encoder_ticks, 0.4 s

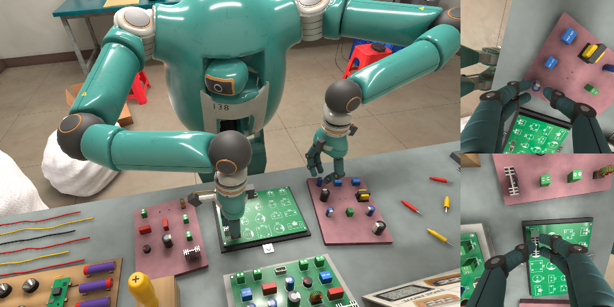R joints 79 39 -59 95 -103 98 68, 466 -81 64, -6 -2 -100, -100 0 6, 2, tips 0 -10 145, 12 9 146, -12 9 146. L joints 87 69 -83 129 -99 76 99, 359 188 58, 0 0 -100, 95 32 1, 18, tips 0 18 146, 12 -17 147, -12 -17 147. Torso joints 457. Base. Camera 808 -127 594, -73 11 -67, 19 98 -4
2952,2490,1377,3124,874,3168,2825,2,0,-10,145,12,9,146,-12,9,146,3043,2838,1108,3520,921,2908,3176,18,0,18,146,12,-17,147,-12,-17,147,457,0,0,2048

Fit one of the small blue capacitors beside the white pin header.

2947,2488,1373,3121,867,3161,2821,1,0,6,137,12,-3,141,-12,-3,141,3021,2825,1098,3509,892,2896,3177,18,0,18,146,12,-17,147,-12,-18,147,457,0,0,2048
